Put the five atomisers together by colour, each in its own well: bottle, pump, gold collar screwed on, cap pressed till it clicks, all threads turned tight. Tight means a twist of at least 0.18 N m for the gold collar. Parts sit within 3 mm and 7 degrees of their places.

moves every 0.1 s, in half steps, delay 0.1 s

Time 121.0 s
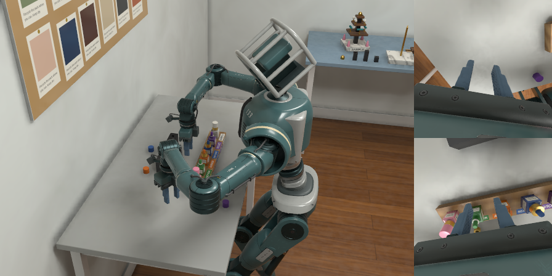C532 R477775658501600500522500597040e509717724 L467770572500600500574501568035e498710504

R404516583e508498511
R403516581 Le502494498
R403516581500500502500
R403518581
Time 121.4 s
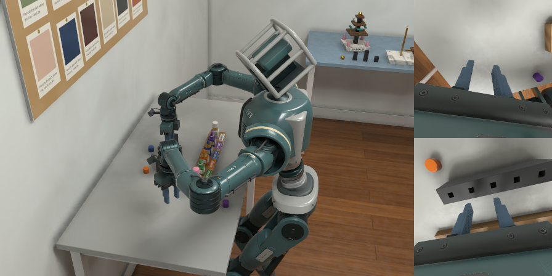C532 R456778676501600500523500597040e511718726 L467770572499600500574501568035e498709504

R405522579
R415540569
R431554556
R458552534
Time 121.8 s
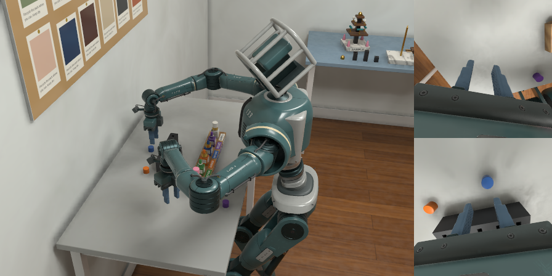C532 R437785693501600500523500597040e507720721 L467770572500600500574501568035e498709504

R482540514
R496522501
hold
hold
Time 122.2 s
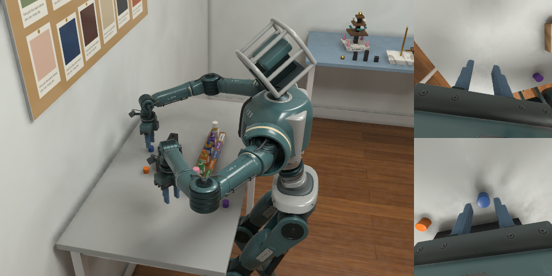C532 R434792696500600500522500597040e505725716 L467770572500600500574501568035e498709504

hold
R500522502
R501540504
R502534502
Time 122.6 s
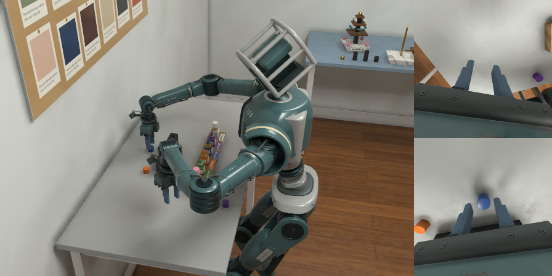C532 R434795697500600500522500597040e505726716 L467770572500600500574501568035e498709504

R500514500500500500460
hold
hold
hold
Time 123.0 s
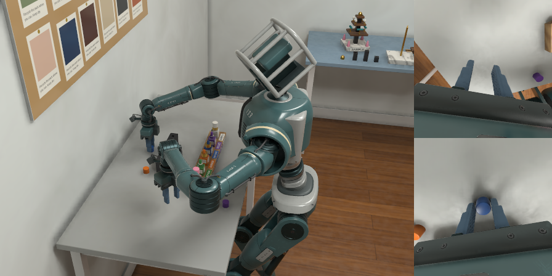C532 R434798697500600500522500597027e505728715 L467770572500600500574501568035e498709504

hold
hold
R500498500 L498500502500498500505
R500482500 L493502518
R504460499 L485504537
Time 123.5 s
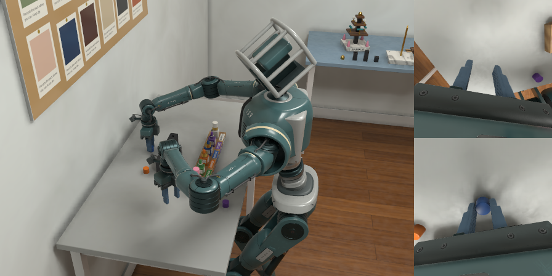C532 R434797697500600500522500597026e505728715 L467770573500600500573501568040e498709504

R522434496 L470504567500498500500
R545418489 L459506593
R572424484 L455508608500498500500
R596444480 L454508611500496500500e431492600
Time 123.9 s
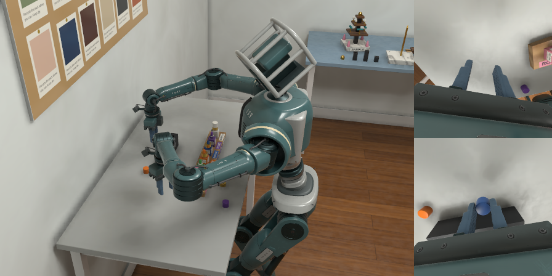C532 R441783695499600501522500597026e508721722 L460772589500600500572500569040e486708516

R610460477 L452508611
R616468476 L450508611500496502500
R615472474 L450508611
R617472474e551482541 L450506611500498502500
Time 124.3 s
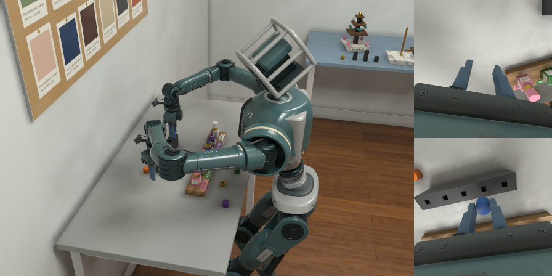C532 R464774690499600501522500597026e521717736 L450774614500600499570500571040e473708540

R615474474 L452508611500496502500
R613476475 L452510611
R609486475 L449516609502498502500
R598498479 L452528603500498502500
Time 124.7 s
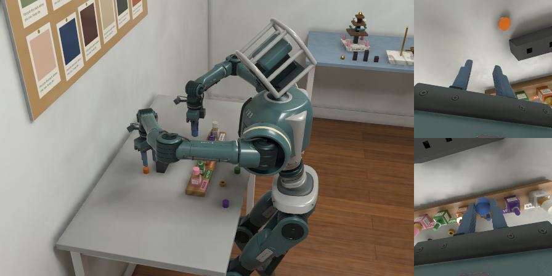C532 R489768684499600501522500597026e532714744 L440776639500600499569500573040e468711567

R563514486 L463552582500498502500
R527522493 L474572558
R507516497 L483564528
L491542508
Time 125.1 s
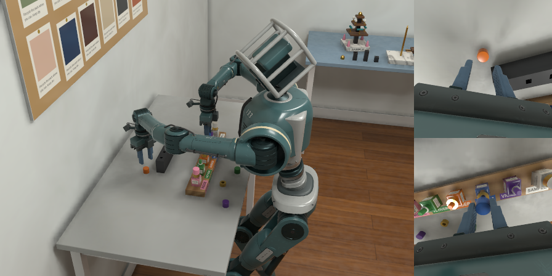C532 R500771681500600500522500597026e536715746 L433788655501600499568500574040e473719592

L496518499
L498506498500498502500
hold
R500502500
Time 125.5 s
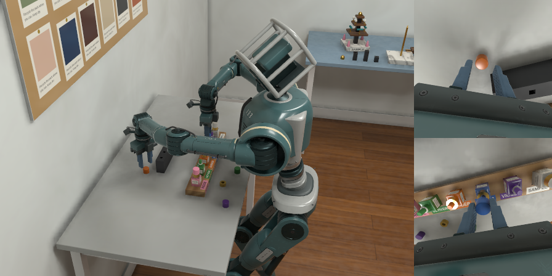C532 R500772681500600500522500597026e537715746 L433791655500600500567500574040e474723594

L500500498
R500500500
R500506500 L500506498
R500516500 L501518496
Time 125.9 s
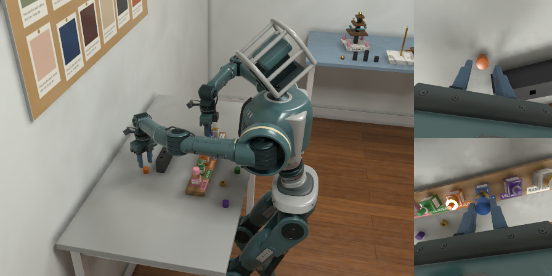C532 R500772681500600500522500597026e537715746 L433791655500600500567501574040e474723594

R502524500 L501528496
R500528500 L500532498
R500528500 L500526500
R500524500 L500514500
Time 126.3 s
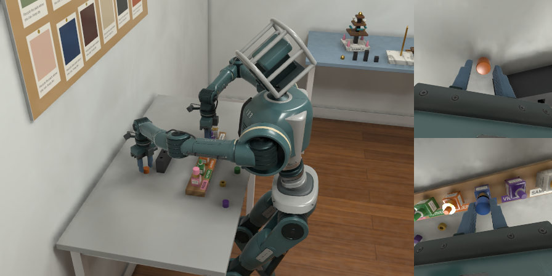C532 R500777681500600500522500597026e537718746 L433797654500600500567501574040e475725594

R500522500 L500506500
R500526500
R502530500
hold
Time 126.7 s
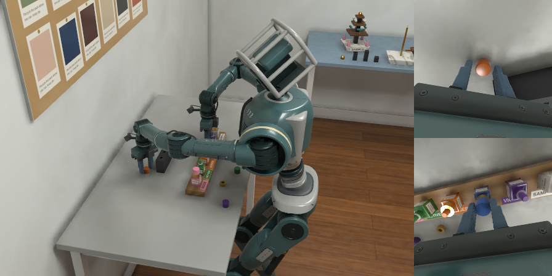C532 R500779681499600501522500597027e537719746 L433799654499600500567501574040e475727595

hold
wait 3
L496500503
hold
L498502502
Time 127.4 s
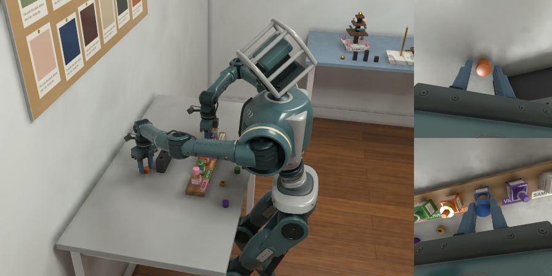C532 R500779681499600501522500597026e537719746 L433798654499600500567501574040e475727595

hold
hold
hold
L498502500500500500460
hold
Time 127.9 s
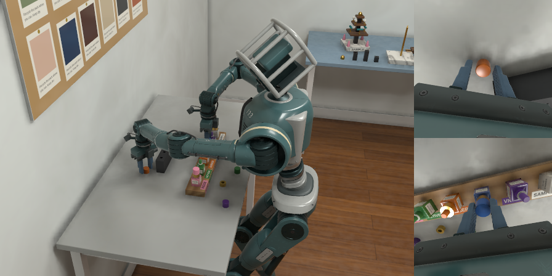C532 R500779681499600501522500597026e537719746 L433799654499600500567501574039e475727595

hold
hold
hold
hold
R502514500e498498498
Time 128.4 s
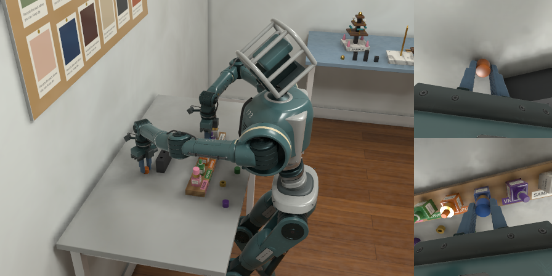C532 R500779681499600501522500597026e537719746 L433799654499600500567501574026e475727595

R502506500
R502500500500500498510
hold
hold
